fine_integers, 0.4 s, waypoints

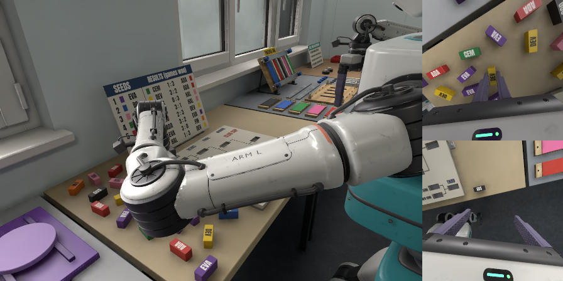R 340 -419 175, 0 0 -100, -19 -98 0, 128. L 511 315 23, 0 1 -100, 99 -16 0, 20. Base. Camera -16 611 488, 67 -61 -43, -69 -73 -4
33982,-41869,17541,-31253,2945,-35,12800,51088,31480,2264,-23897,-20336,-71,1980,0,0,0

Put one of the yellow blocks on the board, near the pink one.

33969,-41875,17547,-31252,2944,-37,12800,50471,29187,7989,-26511,-16854,-1,0,2,1,0
